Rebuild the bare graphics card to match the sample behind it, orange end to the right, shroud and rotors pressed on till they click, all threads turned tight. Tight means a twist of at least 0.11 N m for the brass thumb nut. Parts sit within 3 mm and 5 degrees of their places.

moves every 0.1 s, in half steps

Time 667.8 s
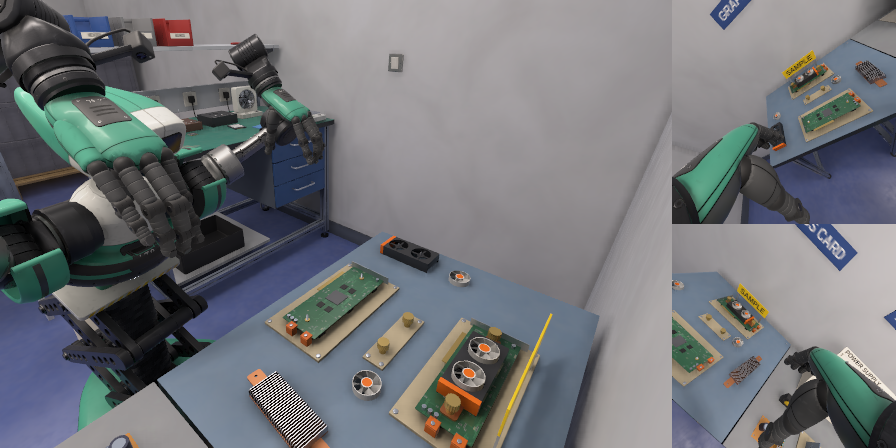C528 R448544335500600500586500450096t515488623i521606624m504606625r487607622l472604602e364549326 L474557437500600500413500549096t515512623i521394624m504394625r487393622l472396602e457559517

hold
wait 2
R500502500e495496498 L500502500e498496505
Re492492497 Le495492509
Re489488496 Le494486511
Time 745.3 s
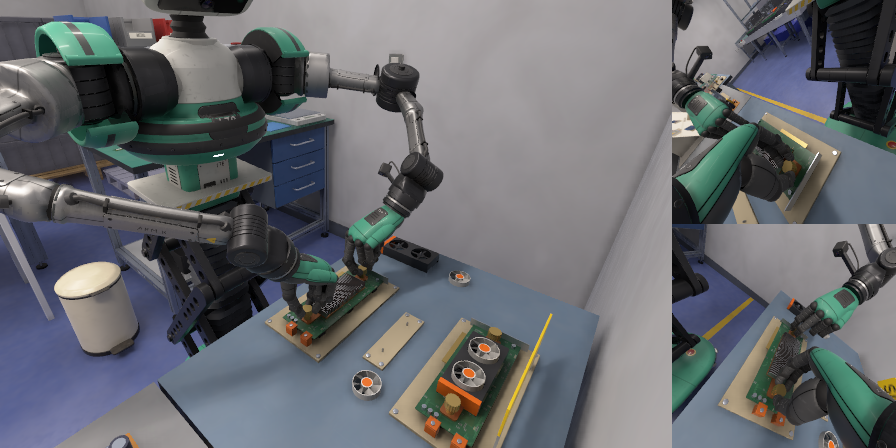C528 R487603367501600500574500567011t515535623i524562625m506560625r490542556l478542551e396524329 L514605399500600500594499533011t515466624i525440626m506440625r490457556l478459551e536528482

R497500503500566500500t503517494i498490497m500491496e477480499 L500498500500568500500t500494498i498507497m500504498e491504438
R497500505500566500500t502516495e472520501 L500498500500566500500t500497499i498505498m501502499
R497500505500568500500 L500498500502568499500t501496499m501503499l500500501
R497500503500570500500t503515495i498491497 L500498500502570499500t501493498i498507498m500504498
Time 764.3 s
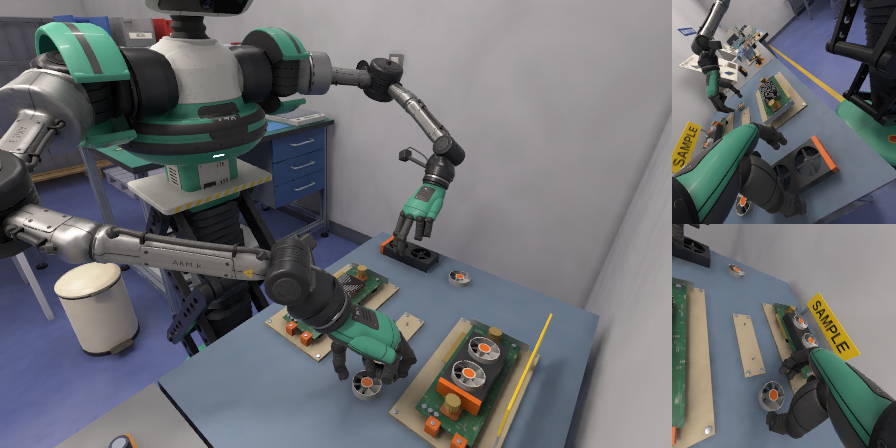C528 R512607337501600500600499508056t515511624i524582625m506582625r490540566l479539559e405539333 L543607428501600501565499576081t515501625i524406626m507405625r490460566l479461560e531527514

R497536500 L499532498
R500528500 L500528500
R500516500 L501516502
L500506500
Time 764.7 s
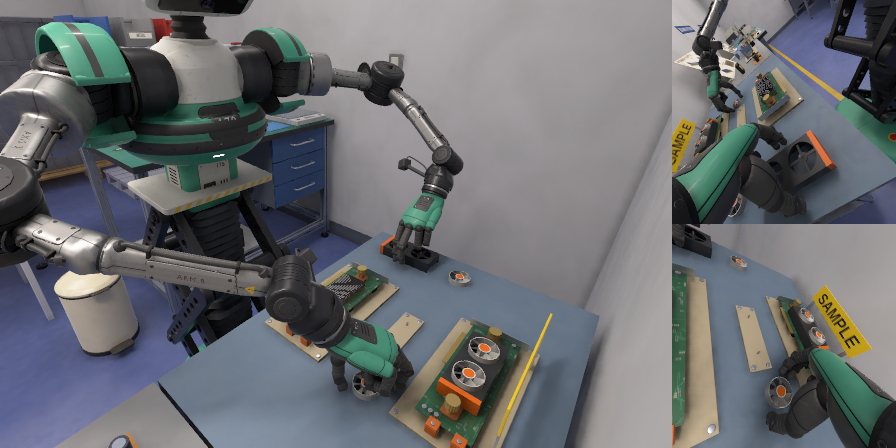C528 R512612337501600500600499508056t515511624i524582625m506582625r490540566l479539559e406542334 L543612427501600501565499576081t515501625i524406626m507405625r490460566l479461560e531529513

hold
Ri499500500
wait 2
Rt500505500i500495500m500495500 Lt500496500i500504500m500505500
Rm500490500 Lt500491500i500509500m500511500
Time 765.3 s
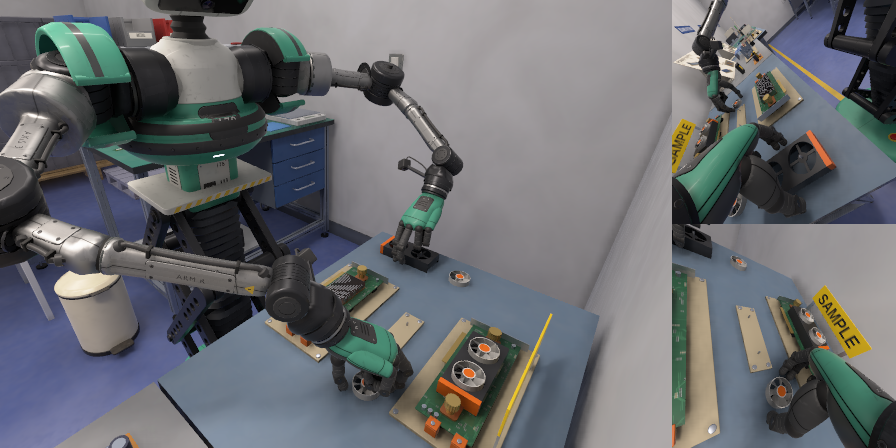C528 R512612337501600500600499508051t515514624i523580625m506580625r490540566l479539559e406542334 L543612427501600501565499576076t515499625i524408626m507408625r490460566l479461560e531529512

Rt500505500i500495500m500496500 Lt500490500i500510500m500512500
Rt500504500i500495500m500496500 Lt500490500i500510500m500512500
Rt500504500m500498500 Lt500491500i500510500m500512500
Ri500496500 Lt500491500i500511500m500512500
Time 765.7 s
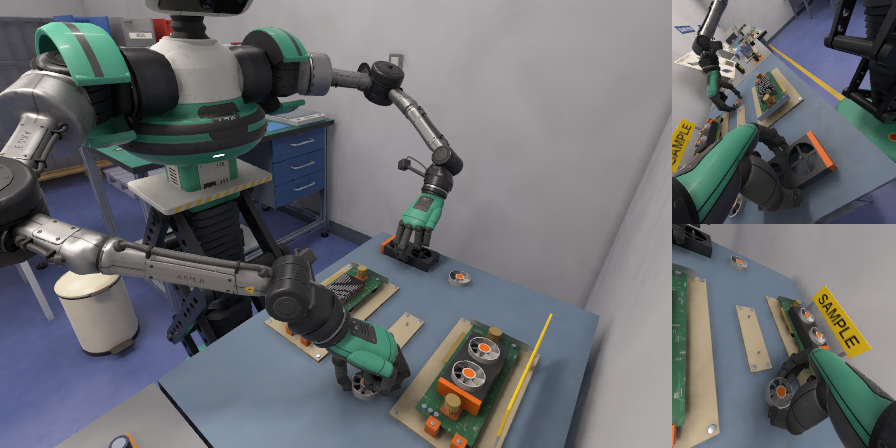C528 R512612337501600500600499508041t515519624i524575625m506574625r490540566l479539559e406542334 L543612427501600501565499576055t515490625i524421626m507421626r490460566l479461560e531529512

Rt500503500i500498500 Lt500501499i500500499m500501499
Rt501518497i499492499m500492498r500501498l500500498 Lt501480497i499507498m499508497r500500498l500500499
Rt503532491i499485497m499485496r500500497 Lt503459490i498516496m499517494r500500497l500500497
Rt503532490i498483496m499484495l501500497 Lt505447482i498525494m499525491
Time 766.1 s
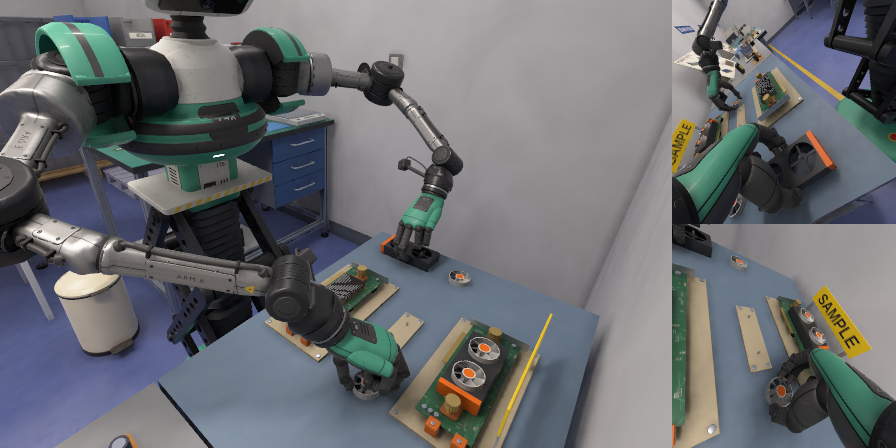C528 R512612337501600500600499508036t515522624i524573625m506572625r490540564l479539557e406542334 L543612427501600501565499576052t516488624i523421625m506422625r490460564l479460558e531529512

Rt503528491r500500497 Lr500500497l501500497
Rt502521495i499488498m500489497r500500497l501501498 Lt505447480i498529493m499529490r500500497
Rt501515497i499491498m501492498r500500497l500500498 Ll500500498
Rt500511498i499493499m501494499r500500497l500500498 Lr500500497l500500498
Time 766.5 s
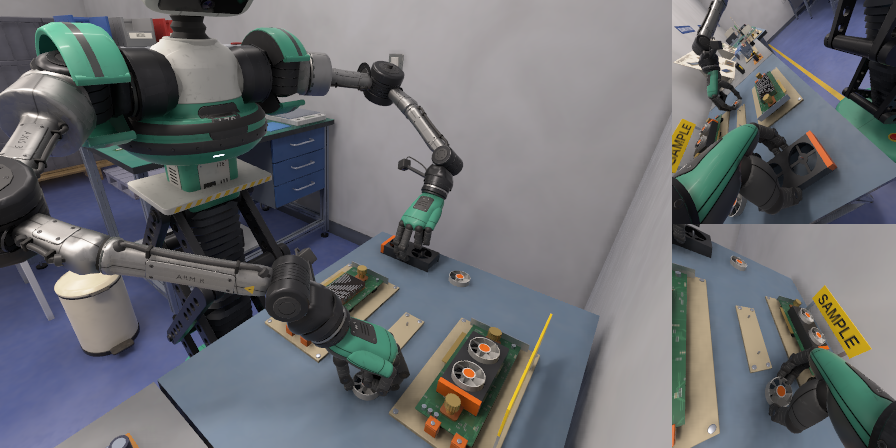C528 R512612337501600500600499508036t515521624i524573625m506572625r491540560l479540555e406542334 L543612427501600501565499576051t516488624i524422625m506422625r491460561l479460555e531529512

Rt500508498i499495499m501495499l500500498
R500494500t500505499i500496499m500497499r499501498l500501498 L500492500r500500497l500499498
R500482500t500504499i500497499l500501499 L500480500
R500468500t500504500i500497500m500498500r499502500l500501500 L500466500e498480510
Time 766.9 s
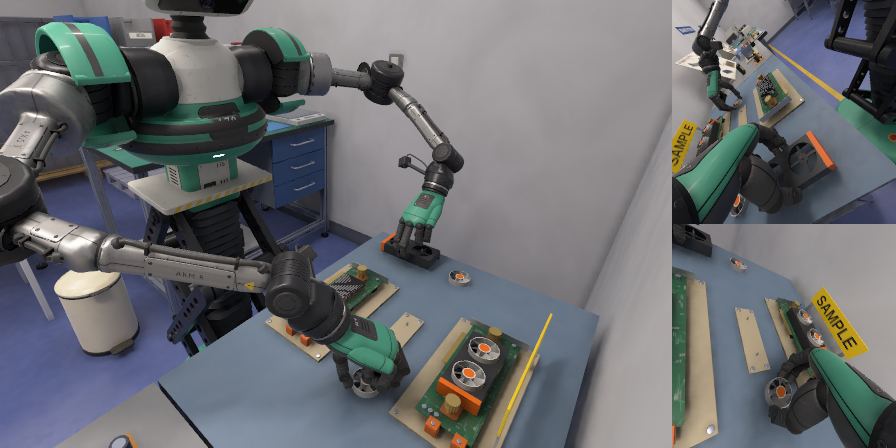C528 R512610337501600500600499508038t515519624i524573625m506572625r490541558l479541553e406541334 L543610427501600501565499576051t516488625i524422625m506423625r491460558l479459553e531528513

R500456500t500508499i499496500m500497500l500500501 L498454501r499499499l500499498
R496448501t501512498i499494499m500495499r500501500e489474491 L495448497500494500500
R492444499t501510498i499495499r500501498l500501499e484472490 L487452488500488500500
R473452497500506500500t501507499i499496499m500497499e469474490 L475462474500474500500t504446479r500499499
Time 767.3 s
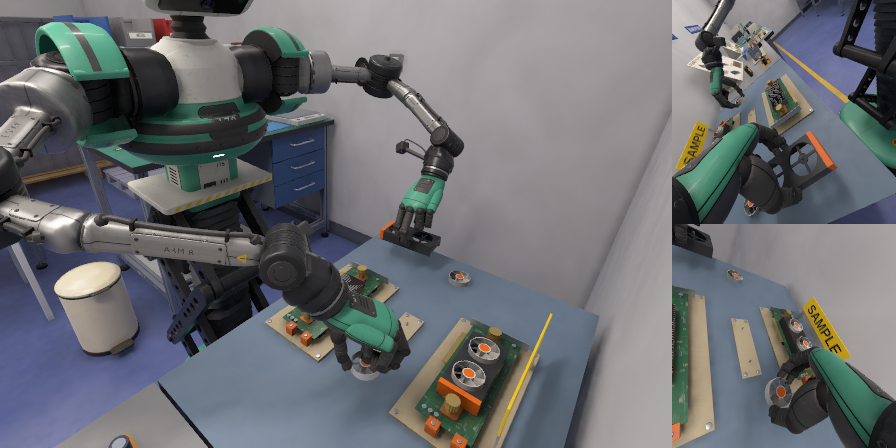C528 R511600337501600500600499508037t515520624i524573625m506572625r490542558l478541553e404537332 L542600426501600501560499580051t516488625i524422625m506423625r490459557l478459551e530525516

R454462496500512500500t501505499i499497499r500500499 L459474459501458502500
R430478493500518500500m500498499r500500501l501499501 L446486451501446502500
R416488492503522500500i500497500 L444492445500444500500r500498499
R409496490501524502500t500510499i500496500m500496499 L443496444499442498500
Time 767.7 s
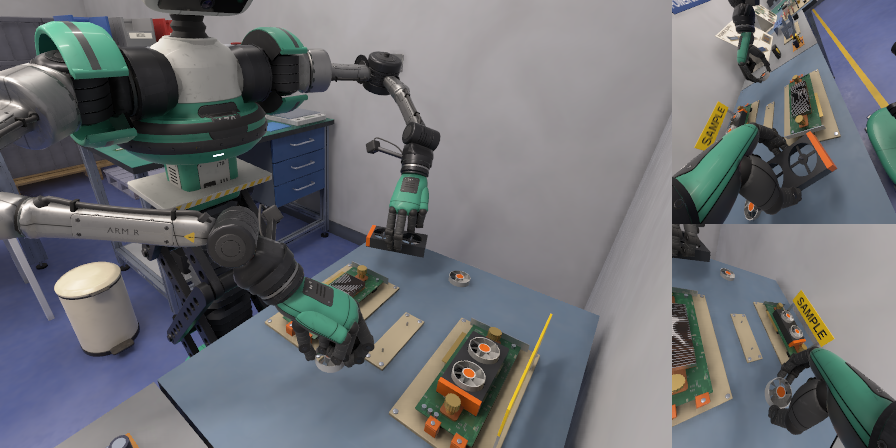C528 R496595335502600500600498494038t515520624i524573625m506572625r490542558l479541553e390533330 L531597415501600502527498596051t514488624i524422625m506422626r490457556l478459551e530523516

R411498490501524502500t501514497i499493499m500494498r500500499l500500499 L443498444499444498500
R417500490500522500500l500501499 L442500447500444500500e514512464
R424500492500520500500t501510498i499494499m500495499r500501498l500501498 L443500444500442500500e515534450
R434500494501518502500t501509499 L436500436500434500500e517546429
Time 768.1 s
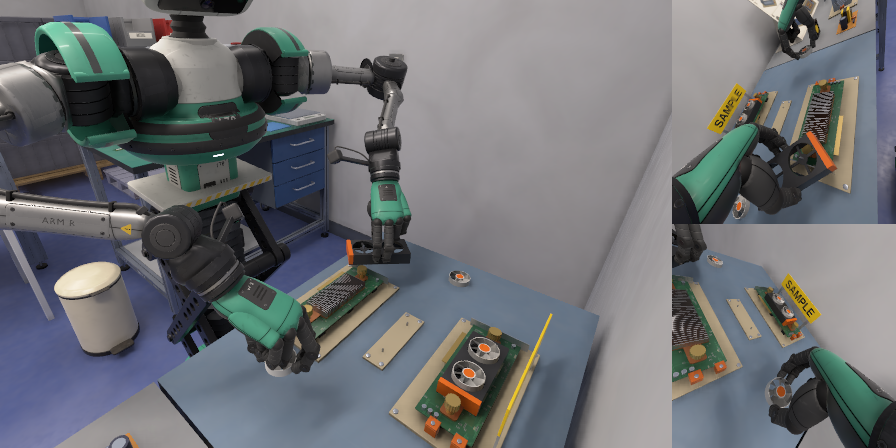C528 R479595333502600499598498479037t515520624i524573625m506572625r490543557l478542552e373531332 L520597404500600502487498599051t514488624i524422625m506422626r490457556l478459551e533525509

R451500495501514502500i500495499m500496499 L434498431499428498500e518546399
R473502497t500509499 L431498428499426498500e512544375
Rt500508499i499496499m500497499 L434500431499430498500e500544364
Rt500507499l500500501 L440504438499438498500e487540367
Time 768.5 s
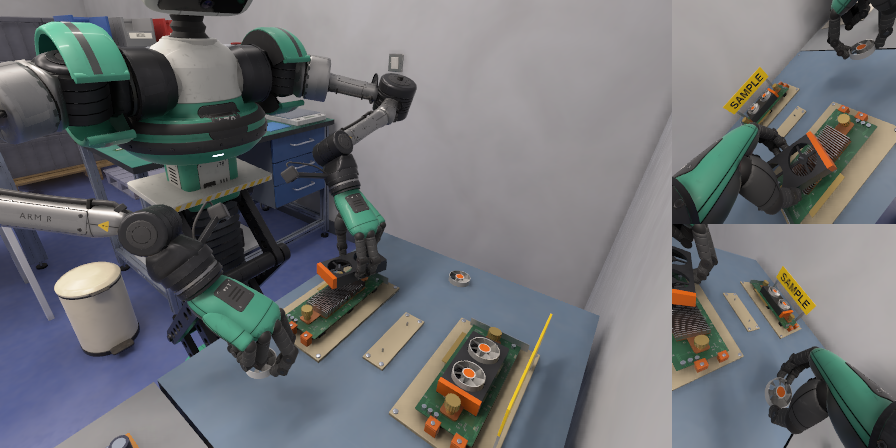C528 R474595332502600500597498474038t515520624i524573625m506572625r490543556l478542551e367529334 L506597389500600501442499581051t514488624i524422625m506422626r490457556l478459551e535534486

Rt501506499i499497499m500498499r500499501 L452508454502450499500
Rr500499502l501499502 L468510470502466499500
Rt501508499i500496500m500497499 L480510483502480499500
Rt501511498i500494499m500495499r500501500l501500500
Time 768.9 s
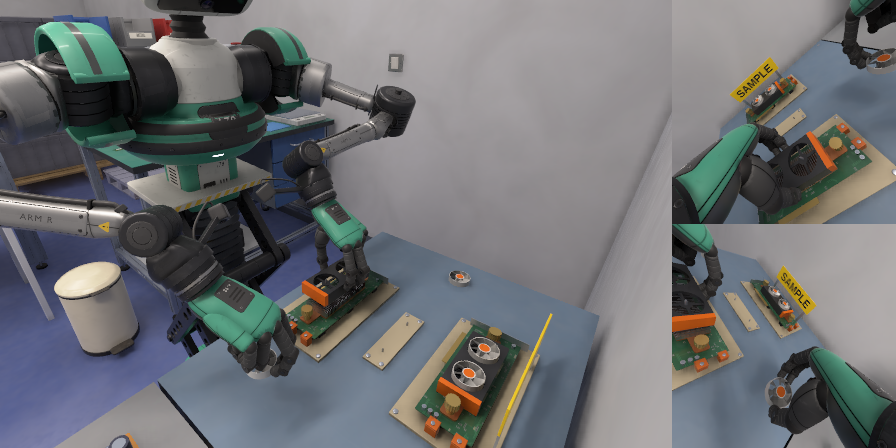C528 R474596333502600500597499474038t515520624i524573625m506572625r490542558l479541553e367529333 L500599383500600501425499567051t514488624i524422625m506422626r490457556l478459551e532540469

Rt501514498i499493499m500494499r500501499l500501499
Rt501513498r500501498
Rt501511498i499495499m500495499l500500499 L500500500500500500500
Rt500508499m500496499l500500499
Rt500506499i500497500m500497499 Lt506447480m500528489
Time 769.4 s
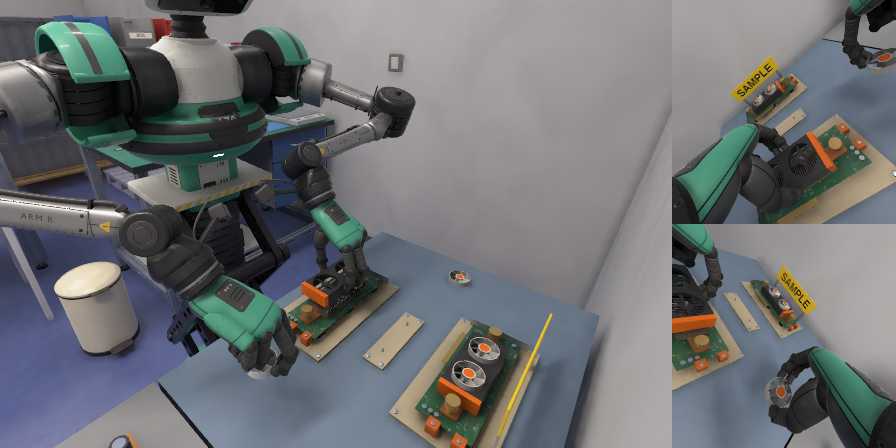C528 R474596333501600500597499474037t515520624i524573625m506572625r490543556l478542551e367529334 L500599383500600501425499566051t514488624i524422625m506422626r490457556l478459551e532540468

Rt500505499m500498499r500499501l501500501
Rt500504500r500499502l501499502
Ri499498500r500499503l501499503
Rm500498500r500499503
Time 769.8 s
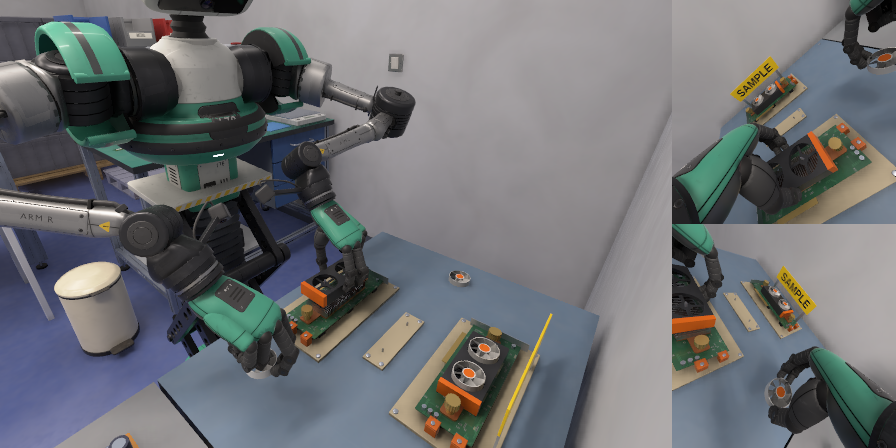C528 R474596333501600500597499474039t515519625i524573626m506572625r490542559l479541553e367529333 L500599383500600501425499566051t514488624i525423625m508422625r490457556l478459551e532540468

Rt501504499m500499500l500499502 L500500500500498500500
Rr500499502 L500506500502496499500
Rt500503499l500500502 L502512499502496499500
Rr500500502l500500502 L502516499502496499500t507447480i496527493
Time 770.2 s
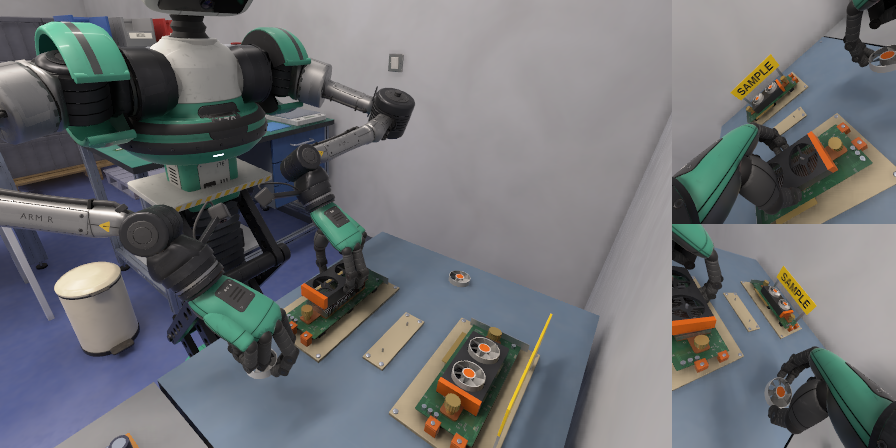C528 R474596333501600500597499474039t515519624i523573626m506572625r490541561l479540555e367529333 L500601383501600502424499565051t514488624i525423625m508422625r490457556l478459551e531541467

Rt500505499i500497499m500498499r500500501l500500501 L502518499
Rt500506499r500500499l500500499 L500520500
Rt501507499i500497499m500497499 L500520500t506446479
Rt501509499i499495499m500496499r500501498l501501498 L500518500
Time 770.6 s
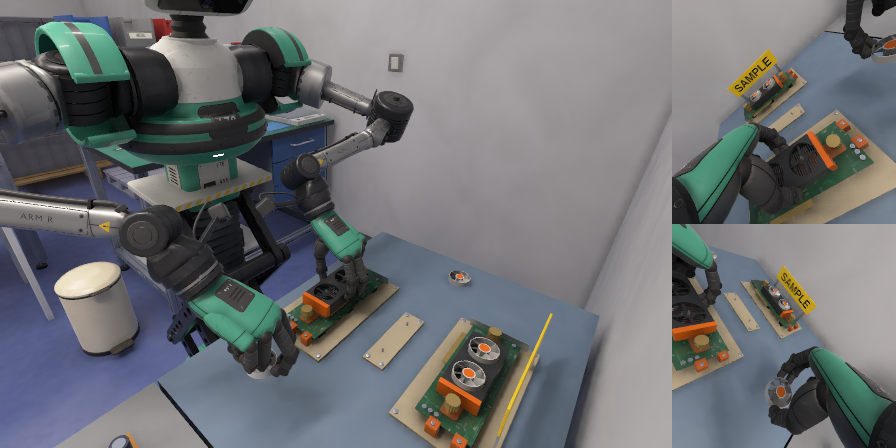C528 R474596333501600500597499474038t515520624i524573625m506572625r490541561l478540555e367529333 L500605383501600502423499564051t516488625i524422625m508422625r490457556l478459551e530543467

Rt501511498i499494499m500495499r500500497l501501498 L500514500
Rr499500497l500501498
Rr499501497l500500498
Rt500509499i500495499m500496499l500501498
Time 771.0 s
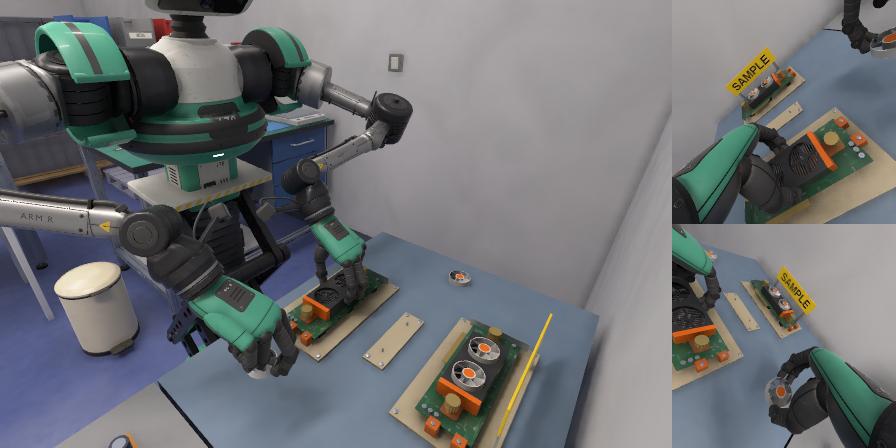C528 R474596333501600500597499474037t515520624i523573625m506572625r490541558l478541553e367529333 L500606383501600502423499564051t516488625i524422625m508422625r490457556l478459551e530544467

Rr500501498
Rt500508499r500501499
Rt501508499i499496500
Rt501507499i499497500m500497500
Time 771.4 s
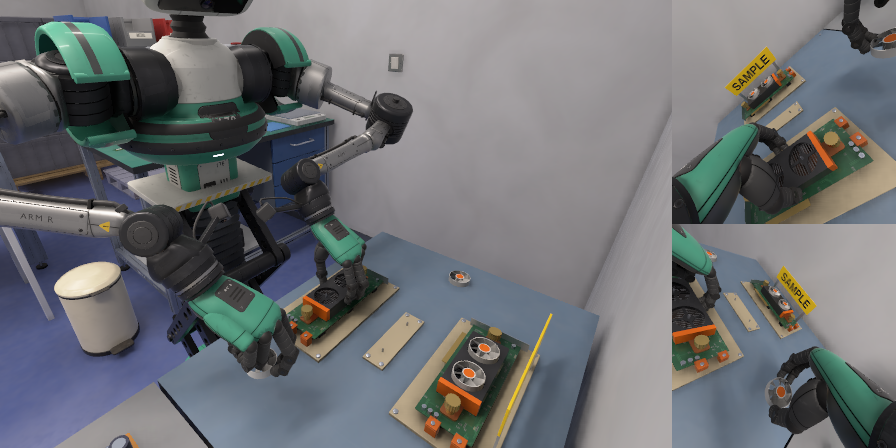C528 R474596333501600500597499474038t515520624i524573625m506572625r490543556l478542552e367529333 L500606383501600502423499564051t516488625i524422625m508422625r490457556l478459551e530544467

Rt501506499r500500501l500499501
Rt501505499m500498499r500500502 L500502500
Ri500497499m500498499r500499502l501499502 L500506500
Rr500499502 L500512500
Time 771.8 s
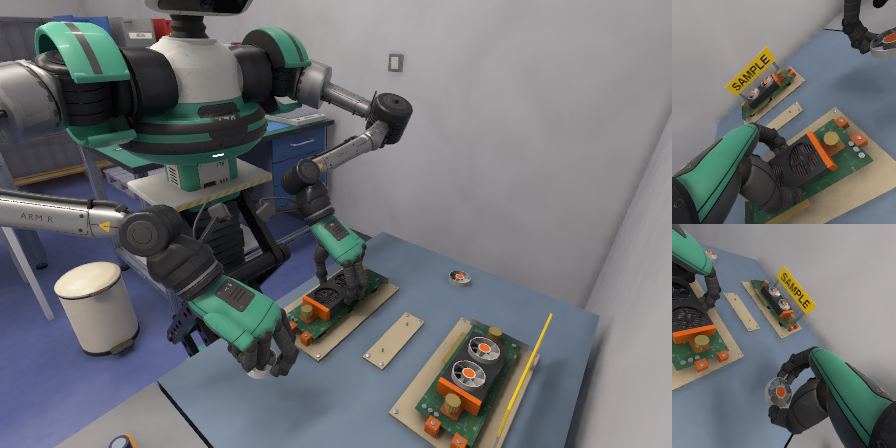C528 R474595333502600500597499474038t515519624i524573625m506572625r490542558l478541553e367529333 L500607383501600502423500564051t516489625i524422625m508423625r490457556l478459551e530544467

L500518500
Rt500509499i499496499m500496499 L500522500
Rt501511499i499495500r500501499l500500499 L501524502
Rm500495499r500501498l500501498 Lt505446480
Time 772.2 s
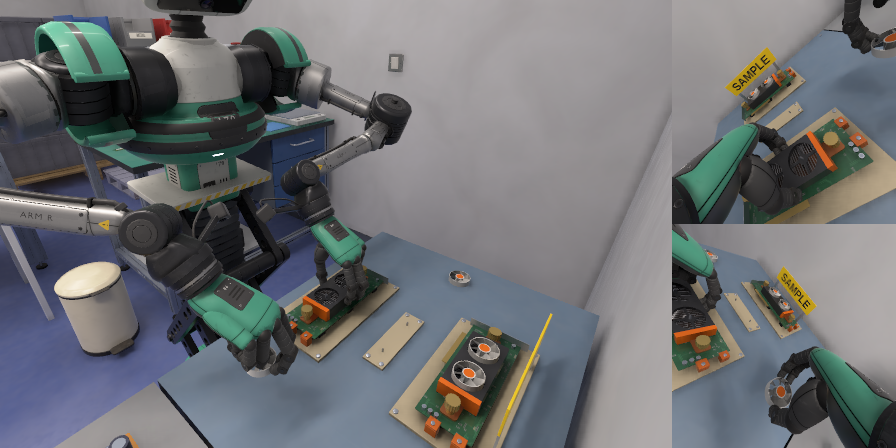C528 R474595333502600500597498474038t515520624i524573625m506572625r490542559l479541554e367529334 L500607383501600501423500564051t515489624i523423625m508423625r490457556l478459551e530544467

Rt501509498i499494499r500501498
Rt500507499i499495499m500496499r500501498 L498516501
Rt500505499i500497499m500497499 L498508501e500496494
Rt500505500m500499500r500499501l500499501 L498502501503500500500
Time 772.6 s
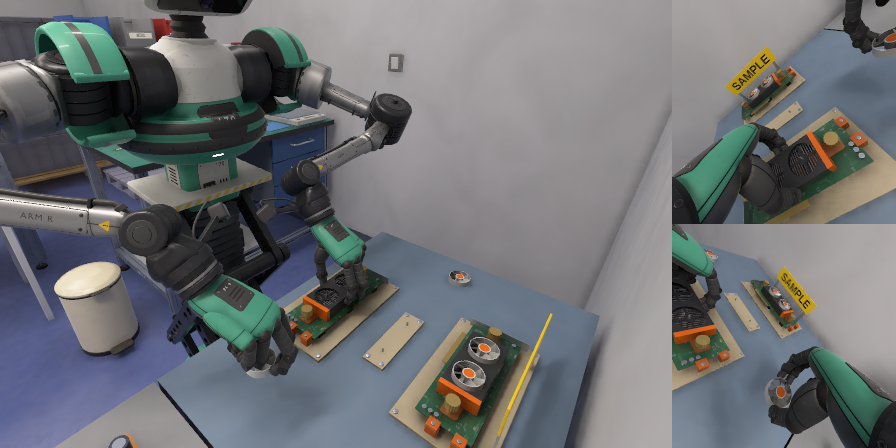C528 R474596333502600500597498474038t515520624i523573625m506572625r490543557l478542552e367529333 L500607383501600502423500564051t515489624i523423625m508423625r490457556l478459551e530544467

Rr500499502l500499502 L498496501
R500498500r500499503 L498492501
Rm500498499l501500502
Rt500504499i499498500
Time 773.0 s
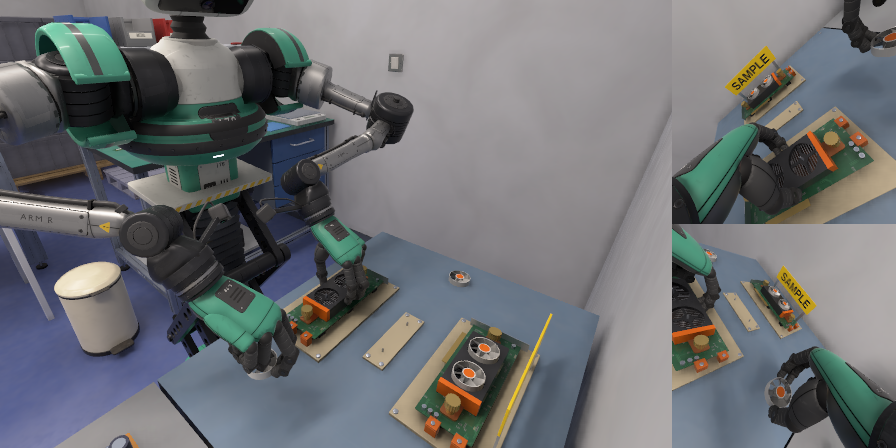C528 R475596332501600500597499474038t515519625i524573625m506572625r490542560l478541554e367529333 L500607383501600503423499564051t515489624i523423625m508423625r490457556l478459551e530543466

Rr500500501l501499501
Rt500503499m500499500r500499502l500499501
Rt501505499i500497500m500498500
Rt501506499
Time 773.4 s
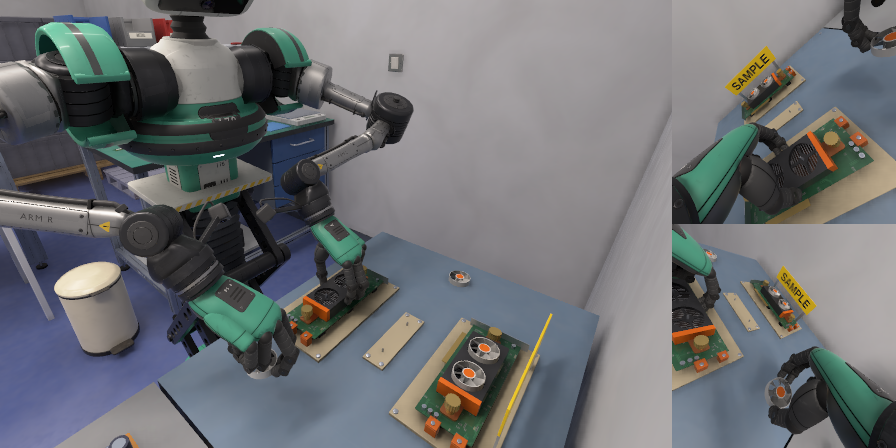C528 R475596332501600500597499474039t515519624i523573626m506572625r490541562l479540555e367529333 L500607383501600503423499564051t515489624i523423625m508423625r490457556l478459551e530543466

Rt501507499i500496499m500497499r500501499l500501499
Rr500501498
Rt500505499i499497499 Lt502468493i499516497m499516495
Rt500506499 Lt500497500i500502500m500502500
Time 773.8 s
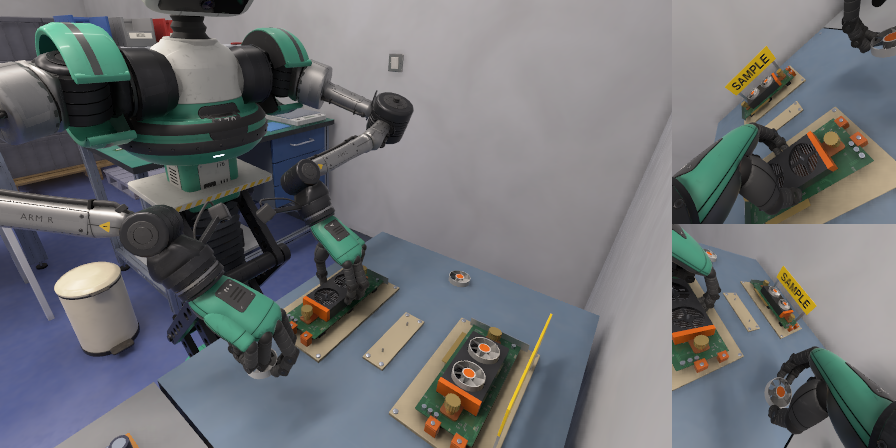C528 R475596332501600500597499474038t515520624i524573625m506572625r490542560l478541554e367529333 L500607383501600503423499564052t515489624i524423625m508423625r490457556l478459551e530543466

Rt500508499i499496499 Lt500501500i500499500m500499500
Rt501510499m500496499r499500498l500500498 Lt500501500i499499500m500499500
Ri500495500l500501498 Lt500501500i499498500m500499500
Rr500501497l500501498 Lt500501500i500498500m500498500
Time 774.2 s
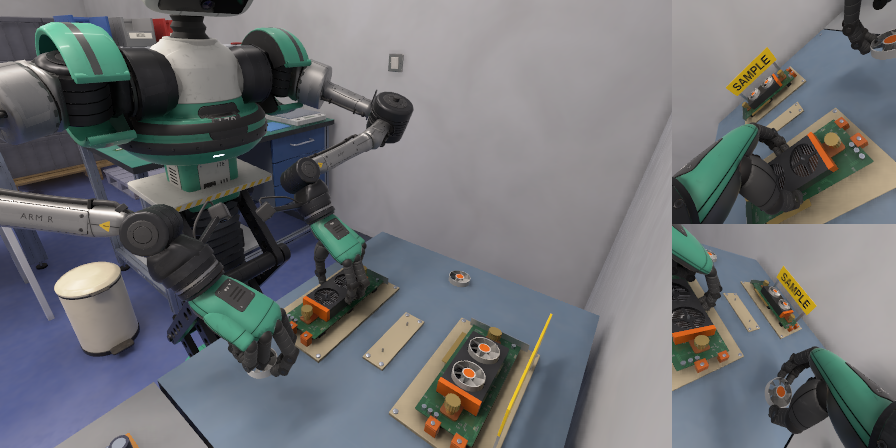C528 R474595333502600500597499474038t515520624i523573625m506572625r490542558l478541553e367529333 L500606383501600502423499564057t515492624i523420626m508420626r490457556l478459551e530543466

Rt500508499 Lt500506499i500492499m500493499r500501502l500501502
Rt500506499i499496499m500497499 L501500502t500507499i500489499m499488499r500502506l500502505
Rt500505499i499497499m500498499r500500501l501499501 Lt500503500i500493500m499492500r500501504
Rr500499502 Li500499500m499498500r500503504
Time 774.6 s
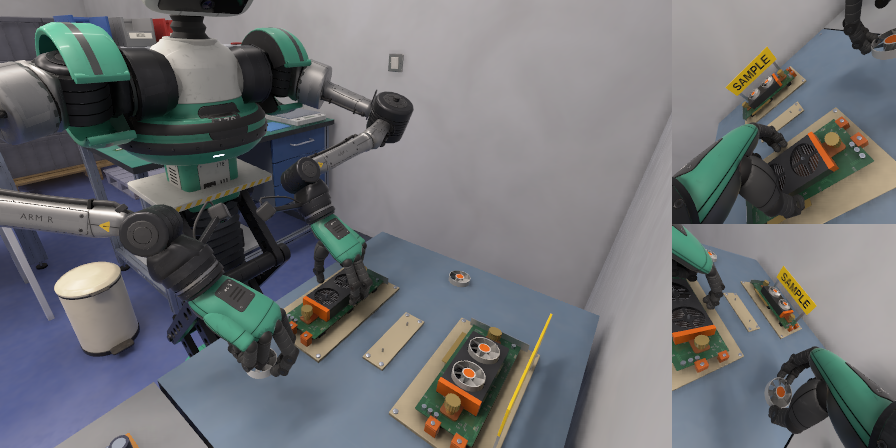C528 R474596333501600500597499474038t515519624i523573625m506572625r490542557l478541552e367529333 L500606383501600503423499564073t515498624i523410625m507410625r490458560l478461555e530543467

Ri500498500m500498500r500499502l501499502 L500494500t500498500r500502504l501500502
Rt501506499i500497500r500499502 L500484500t500498500
R504500507t501508499i500496499m500497499r500500501 L504472502l500500502
R512500526t501507499r500501500 L511462504r500500502l500500502
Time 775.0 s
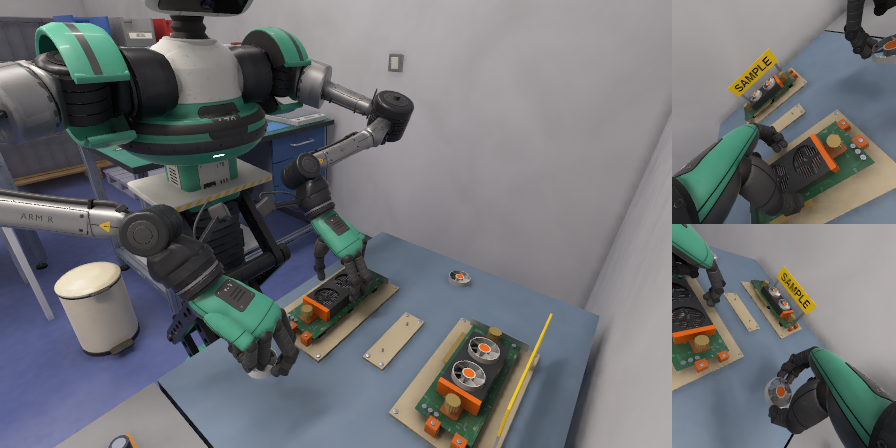C528 R475596333502600500597499474038t515520624i524573626m506572625r490541560l479540554e367529333 L501603383501600503423499564070t515496624i523412625m506411625r490461564l479461557e531542467

R524500551t500506499m500497499 L528462510
R535500570 L553468518r500499501l500500502
R543500585t501508499r499500499l500501499e556516488 L578480525r500499501e520472562
R546500595t501509499i499496500m500496500r499500498 L600490532498500501500e518472578
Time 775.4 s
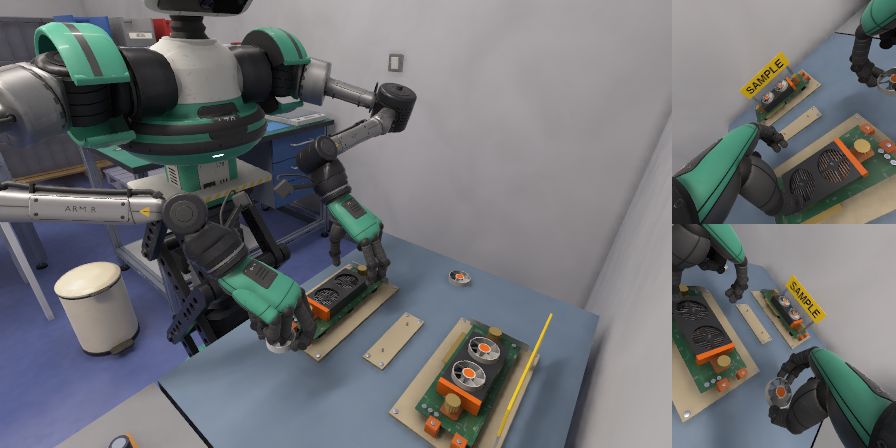C528 R481596346501600500597499474038t515520624i524573625m506572625r490542559l479541554e375532332 L510597386501600503423499564069t515496624i523412625m506411625r490460566l478461559e534537475

R547500599498502501500t501510498i499495499m500496499l500501498 L611498535l501500500e513476584
R550502602t501510498i499494499r500501498 L615500537497500500500e508480581
R546502595i499495499r500501498 L617498536e502480572
R539506583t501509499l500500499 L618500537
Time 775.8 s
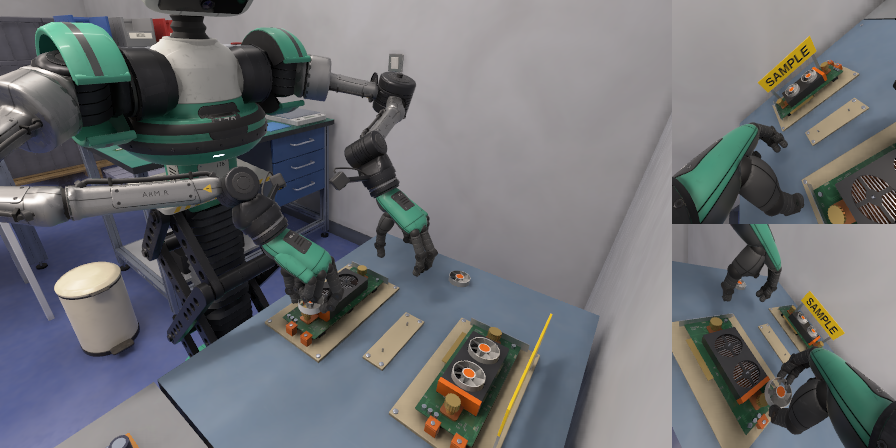C528 R490596366501600500596499473037t515520624i523573625m506572625r490543557l478542552e392538331 L534597394501600502423499564069t515496624i523412625m506411625r490460566l479461560e535533491

R531508566 L615498537498502501500
R521512545t501506499i500496499m500497499 L612502537
R512508526r500500501l501500501 L604504534
Ri500497500 L588512527499500498500
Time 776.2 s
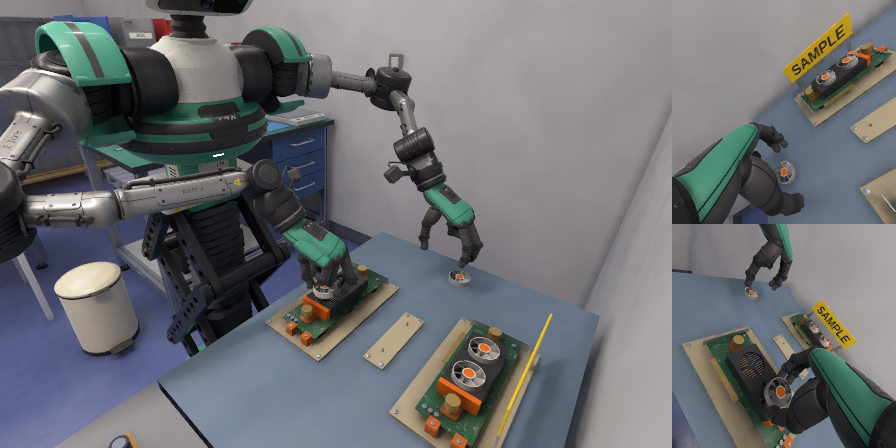C528 R495598377501600500596499473038t515519624i524573625m506572625r490543556l478542551e402542333 L557597401500600501424499565069t515496624i523412625m506411625r490460566l479461559e534531501

Rt500508499i500496500r500499502 L565520520e498498513
Rt500510498m500497499r500499500 L540528512e500502503
Rt500509499i499495499r500500499 L519532507e500504497
Ri499496499l500500499 L505532503e499510496
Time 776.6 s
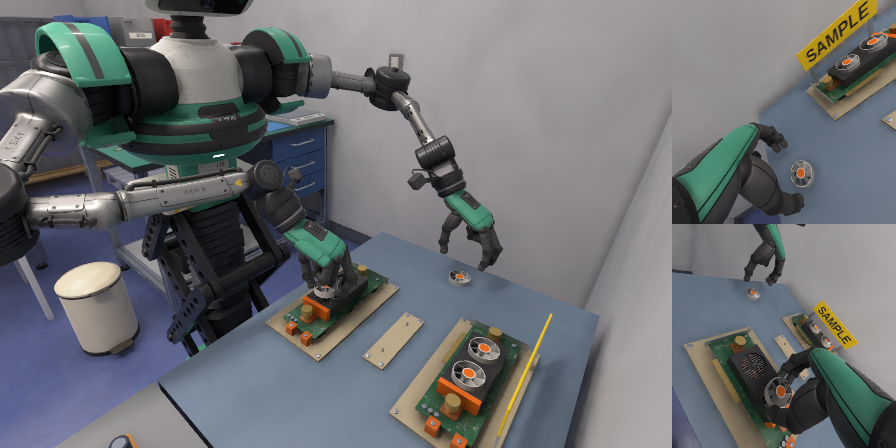C528 R495599377501600500596499473038t515520624i524573626m506572625r490542557l479542552e402542333 L566603405500600501424499565069t515495624i523412625m506411625r490460566l479461559e534531502

Rt501507499 L500522500
L500510500
Rt501506499r500500501l500500501
hold
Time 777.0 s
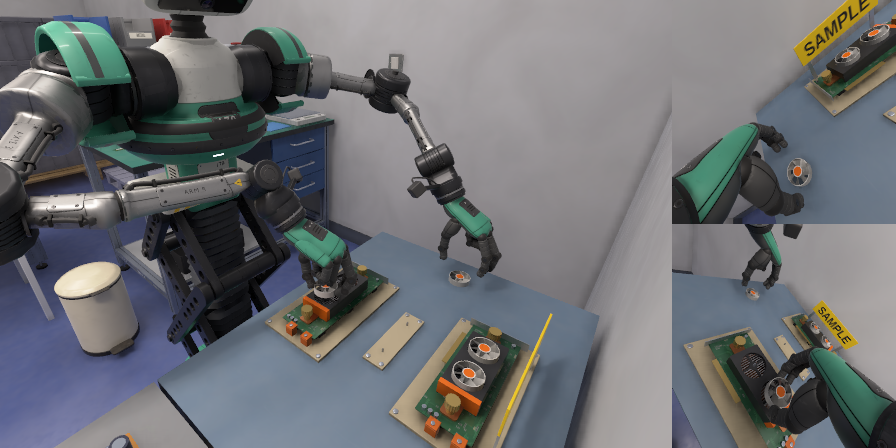C528 R495598377501600500596499473038t515520624i523573625m506572625r490542557l478541552e402542333 L567605405500600501424499565069t515495624i523412625m506411625r490460566l479461559e534532501

Rt501507499m500497500
Rt501508499
hold
hold
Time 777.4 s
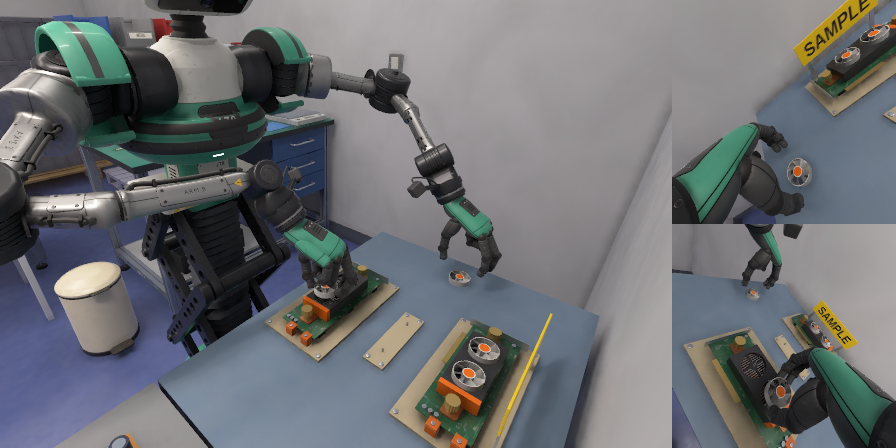C528 R495598377501600500596499473038t515520624i523573625m506572625r490542558l478542552e402542333 L567605405500600501424500565069t515495624i523412625m506411625r490460566l479461559e534532501

R500502500t500507499 L499506498t500497500i500502500m500501500
R502504499t500506499i500497500 L499514498t500492501i500504501m500503500r500500499l500500499
R500508500m500498499r500500501l501499501 L499526498t500498500i500502500m500502500r499500500l500501500
R500510500 L500532500499500498500
